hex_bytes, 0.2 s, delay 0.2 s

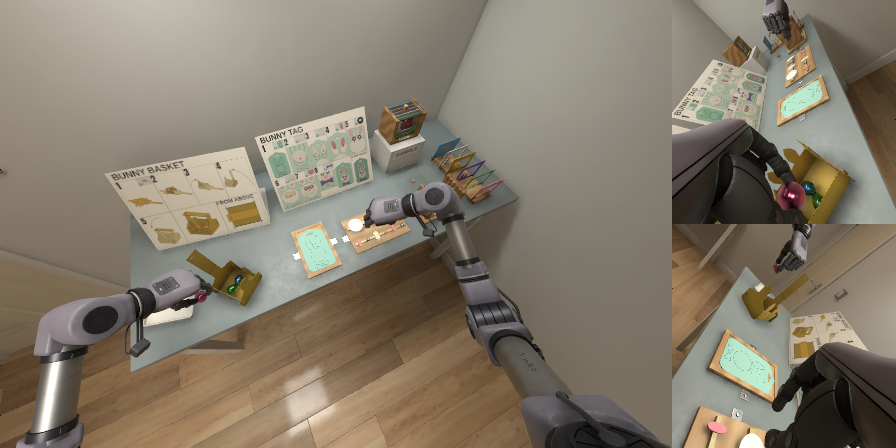R 121 632 357, -19 95 24, -98 -17 -9, 8, tips 15 30 124, 22 62 126, 5 44 74, -11 40 66, -27 38 60. L -362 615 127, -10 99 8, -68 -1 -74, 11, tips 15 -27 124, 22 -63 126, 5 -44 66, -12 -42 58, -28 -40 53. Base. Camera 785, 0 87 49, 100 0 0

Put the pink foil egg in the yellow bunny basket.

800800800800800800EA78008008008008008008008008008008008008008008007FF6A496D80D8077BFFFF7FE7F27F57F98107F78008008008018007F0800800800800800800
